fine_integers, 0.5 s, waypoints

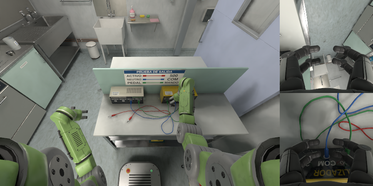R 568 -299 60, 1 -1 -100, 1 100 -1, 29, tips 18 -23 130, 18 23 130, -18 23 131, -18 -23 131. L 433 419 155, 46 30 -84, -15 95 27, 30, tips 19 23 131, 18 -23 131, -18 -23 131, -18 23 131. Base. Head 0 52. Camera 110 0 807, 61 0 -79, 0 -100 0
56760,-29866,6015,227,31306,-100,2937,1843,-2265,13032,1842,2273,13038,-1842,2279,13077,-1842,-2257,13062,43259,41874,15454,-1058,26139,4053,3032,1874,2328,13056,1842,-2305,13063,-1842,-2263,13072,-1842,2284,13073,0,0,0,-13,9088

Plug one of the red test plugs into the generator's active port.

46146,-39367,14259,-18,27378,-3563,2985,1843,-2303,13031,1842,2330,13032,-1842,2338,13070,-1842,-2316,13056,45113,35414,12781,-8134,25831,1169,3026,1876,2331,13049,1842,-2316,13057,-1842,-2265,13002,-1842,2257,13014,-5,-4,-2,-15,9088
